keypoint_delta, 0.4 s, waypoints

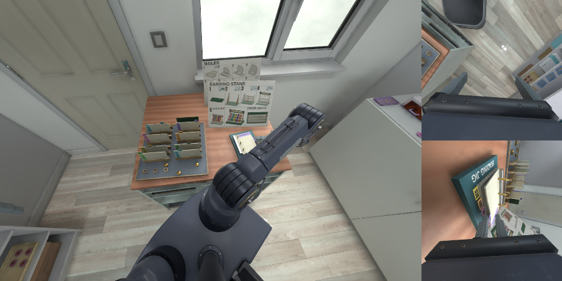R 289 704 486, -91 37 21, -39 -91 -10, 16. L -608 455 18, 0 100 0, -69 0 -72, 110. Base. Head -46 56. Camera 756, 0 83 56, 100 0 0

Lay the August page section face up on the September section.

R495473505517527495508535484 L499500500501501499501501499 B501500500 E500500
